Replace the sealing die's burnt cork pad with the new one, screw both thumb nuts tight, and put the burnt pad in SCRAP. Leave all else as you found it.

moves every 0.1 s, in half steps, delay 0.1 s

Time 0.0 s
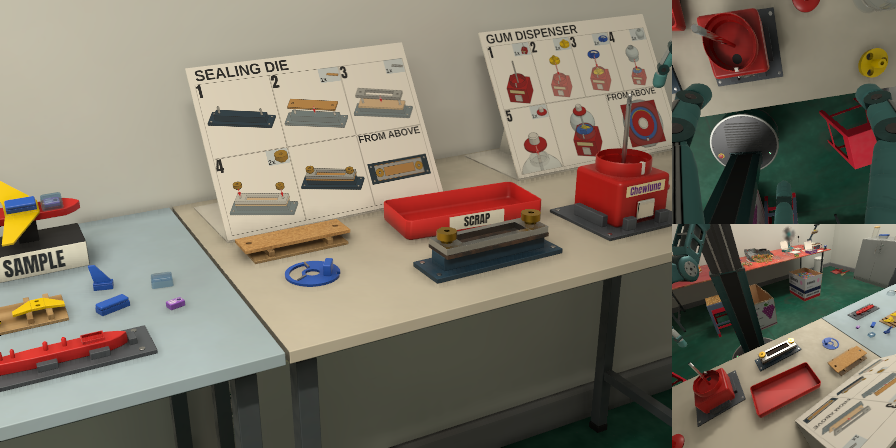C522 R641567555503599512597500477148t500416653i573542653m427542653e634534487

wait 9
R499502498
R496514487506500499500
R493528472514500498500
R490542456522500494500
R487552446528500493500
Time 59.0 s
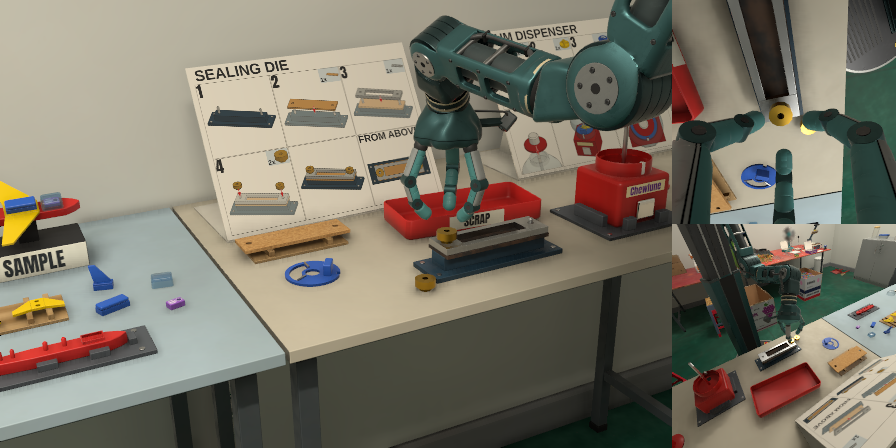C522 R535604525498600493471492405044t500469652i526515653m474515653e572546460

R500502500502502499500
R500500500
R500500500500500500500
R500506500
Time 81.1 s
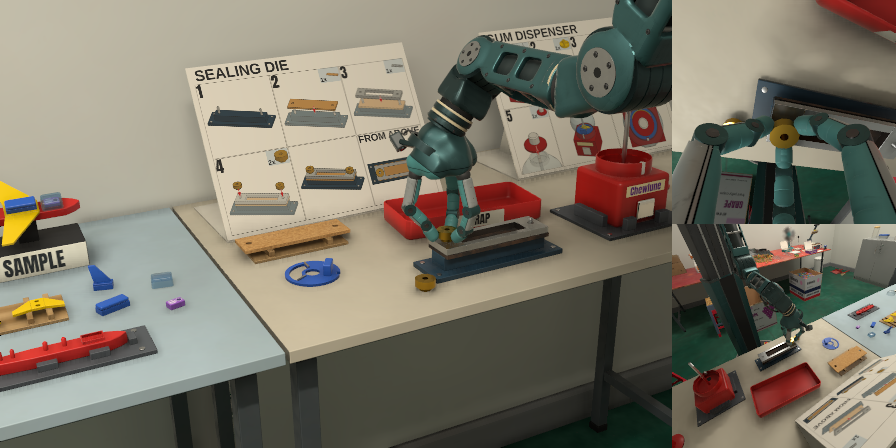C522 R535612525507600502597492525023t500480652i518510652m483510652e576544468

R502498499500390500500
R502498499500390500500
R500498500499390498500
R500498500499390498500
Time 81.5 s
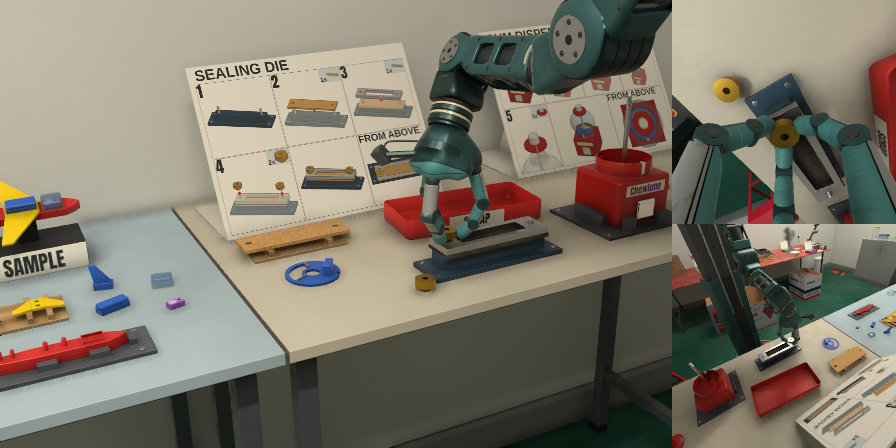C522 R536612525503600507548493587023t500480652i518510652m483510652e571537478

R500498500500388500500
R500498500500388500500
R500498500500390500500
R500498500500390500500
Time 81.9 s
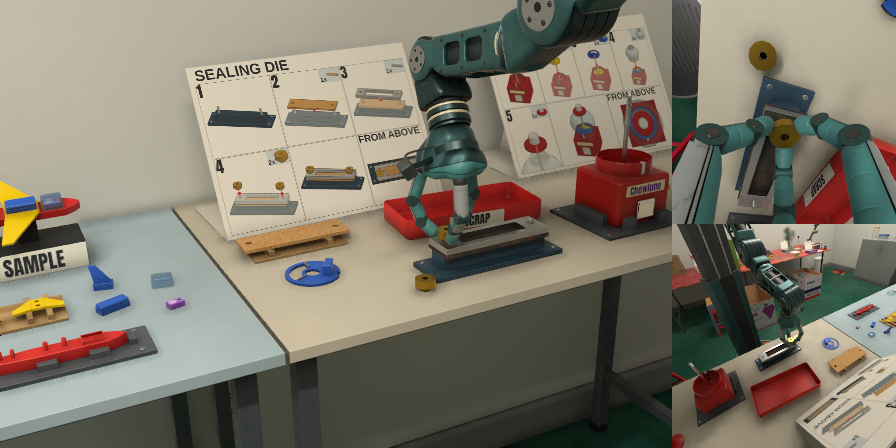C522 R536612525497600507469492595023t500480652i518510652m483510652e563529485

R500498500500390500500
R500498500502390499500
R500498500502390499500
R500498500502390499500i480487488
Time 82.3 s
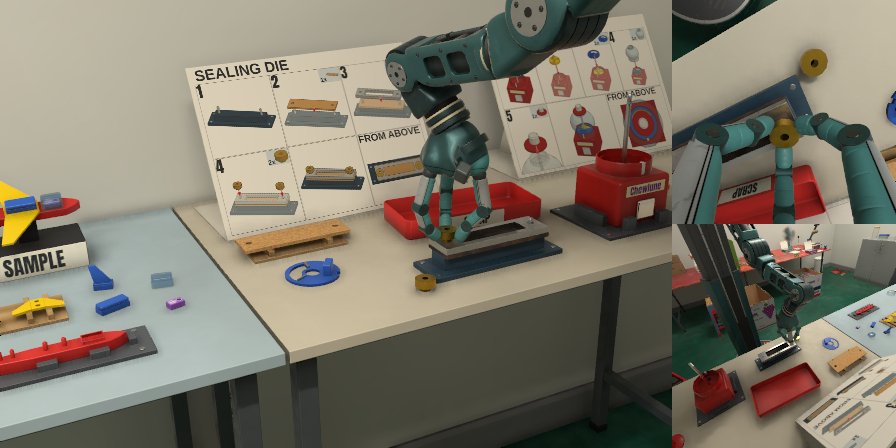C522 R536612525493600503410492542023t500480652i518510652m483510652e559529482

R499500498502388499500
R499498498502388499500i480487488
R499498498501390502500t500517492i480487488m520488488
R499500498501388502500i480487488
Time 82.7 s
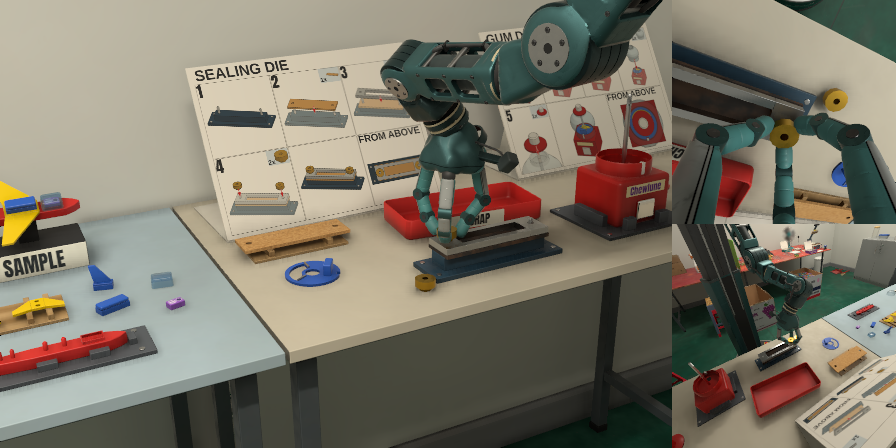C522 R536612526494600497407493463023t500480652i518510652m483510652e562537472

R499498498501388502500i480487488
R499498498501388502500i480487488
R499500498501388502500i480487488m520488488
R499498498501392502500i480487488
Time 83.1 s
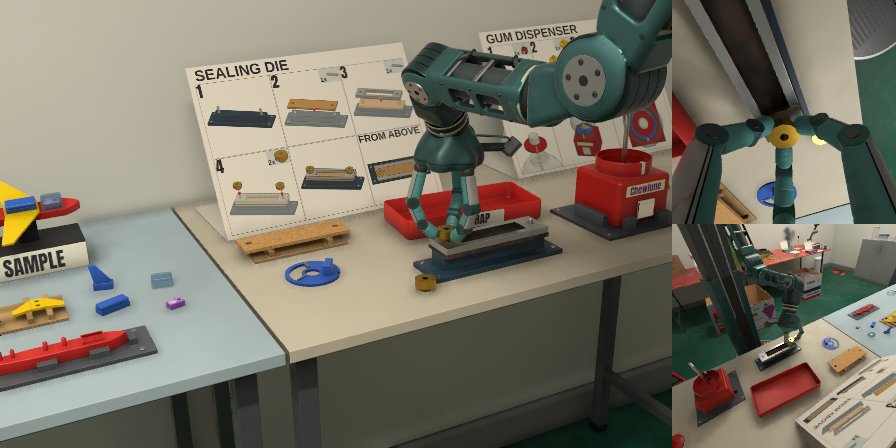C522 R535612526499600492464492407023t500480652i517510652m483510652e569544463

R501498497502412504500i480487488
R502498499500436504500i481487488
R500498500499466503500i481487488
R500498500501488502500i481487488
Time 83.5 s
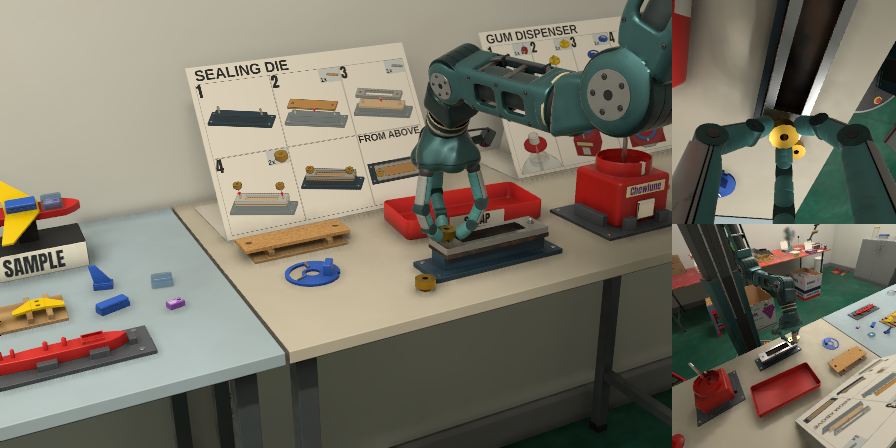C522 R535612526502600493521493403023t500480652i517510652m483510652e575547458

Ri481487488m520488488
Ri481487488
Rt500513494i485490492m515491492
R502498499499504503500t500505499i495496498m505497498
R502498499499510503500t500499500i501500500m499500500
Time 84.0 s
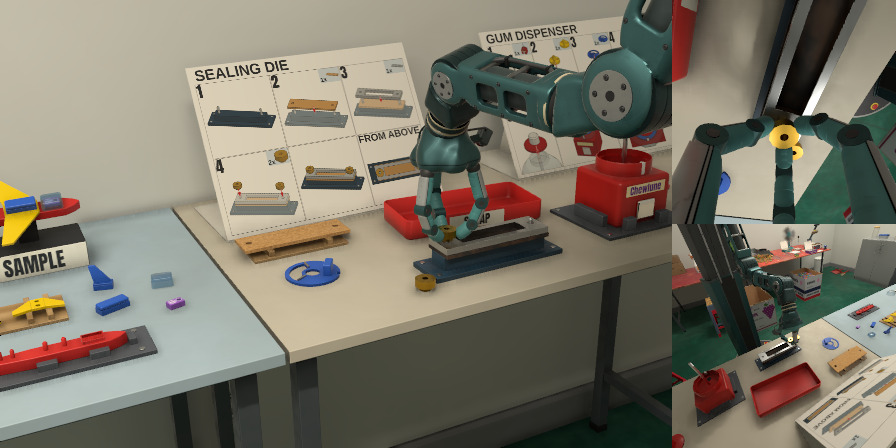C522 R535612526503600494524493403023t500480652i517510652m483510652e576547458

R502500499498520501500t500499500i501501500
R500500500498534501500t500498499i502501499m499501499
R499500498498564501500t500498499m499501499
R499500498500594500500t500495499i505503500m496502499
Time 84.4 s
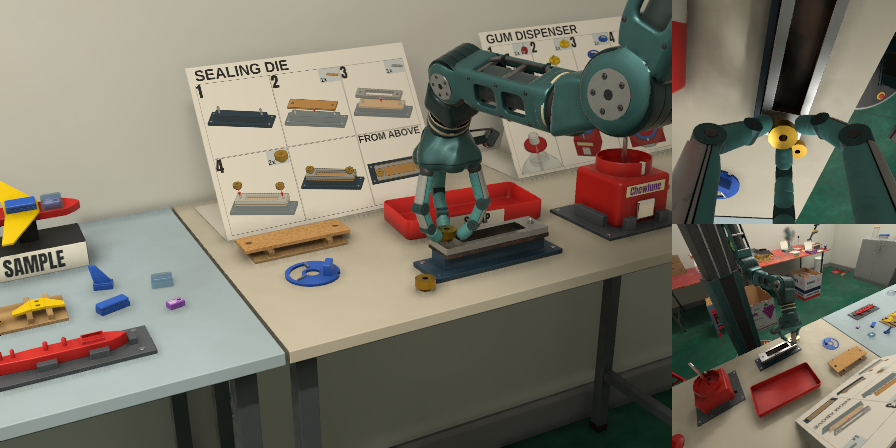C522 R536612525501600493510493401028t500477653i519511652m480511652e575547459

R500500500500608500500t500494500i505503501m495503500
R498500501502610499500
R498500501500610500500t500498501m498501501
R498498501500610500500
